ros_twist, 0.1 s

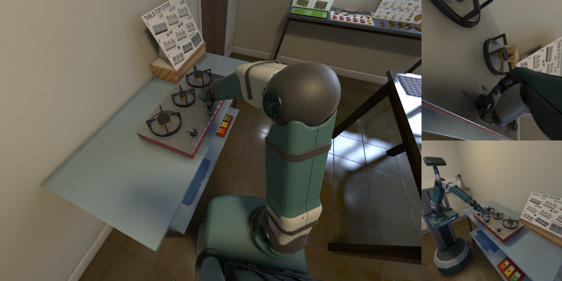R 585 269 102, 36 -23 -90, 53 85 -1, 15, tips 16 26 124, 15 68 125, 6 45 62. Base. Camera 9 183 658, 54 8 -84, 14 -99 0

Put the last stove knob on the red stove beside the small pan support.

twist: {linear: {x: 0.004, y: 0.001, z: 0.006}, angular: {x: 0.28, y: 0.39, z: -0.50}}
gripper: {position: 0.000}
thumb: {thumb_x: 0.000, thumb_y: 0.000, thumb_z: 0.000}
index: {index_x: 0.000, index_y: 0.000, index_z: 0.000}
middle: {middle_x: 0.000, middle_y: 0.000, middle_z: 0.000}
cmd_vel: {linear: {x: 0.000, y: 0.000}, angular: {z: 0.00}}
